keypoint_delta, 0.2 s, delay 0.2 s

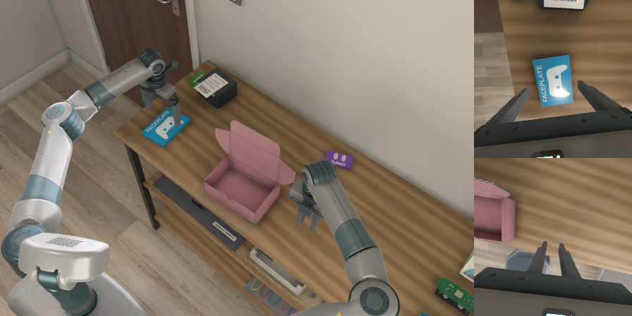R 197 1225 642, 0 100 0, 81 0 -58, 30. L -285 1286 1128, 0 100 0, 82 0 -57, 128. Base. Camera 1362, -1 81 59, 100 1 0

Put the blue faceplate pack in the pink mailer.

R500500501 L501556499501499499501499499 B500500500
